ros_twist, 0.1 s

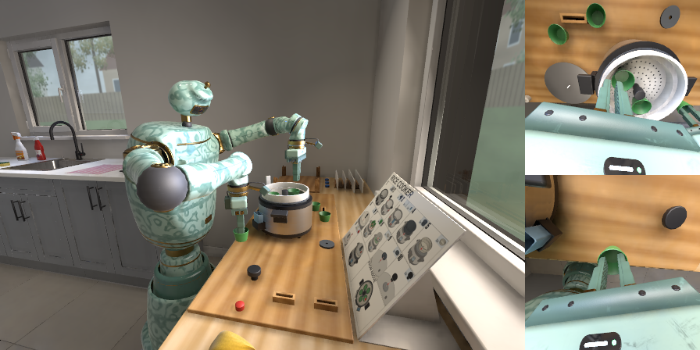R 366 -175 103, 1 1 -100, 32 -95 0, 19. L 517 97 212, 0 0 -100, -20 -98 0, 9. Base. Camera 615 -840 457, -24 94 -24, 97 24 -3

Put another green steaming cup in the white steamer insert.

right_twist: {linear: {x: 0.100, y: 0.141, z: 0.202}, angular: {x: -0.03, y: 0.01, z: 0.47}}
right_gripper: {position: 0.024}
left_twist: {linear: {x: 0.087, y: 0.191, z: -0.086}, angular: {x: 0.00, y: -0.01, z: 0.58}}
left_gripper: {position: 0.010}
cmd_vel: {linear: {x: 0.000, y: 0.000}, angular: {z: 0.00}}
